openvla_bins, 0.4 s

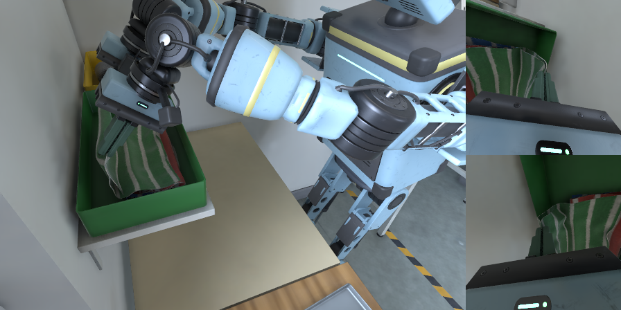R -274 -127 607, -62 73 31, 70 33 63, 2. L -210 -13 473, -62 72 31, -70 -32 -64, 2. Base. Camera 1553, 1 -76 -65

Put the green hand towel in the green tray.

124 134 132 128 130 125 0 125 135 131 128 129 127 0 128 128 128
